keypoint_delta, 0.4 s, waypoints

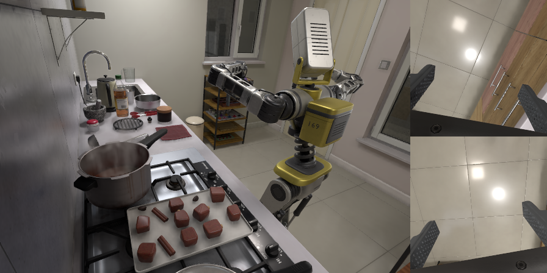R 603 355 1330, 0 100 0, -82 0 -58, 110. L 206 397 1267, 0 100 0, -82 0 -58, 110. Base. Camera 582, 2 45 89, 100 -6 0

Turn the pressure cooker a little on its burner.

R501500499499499500499499500 L501500499499499501499499501 B563500500
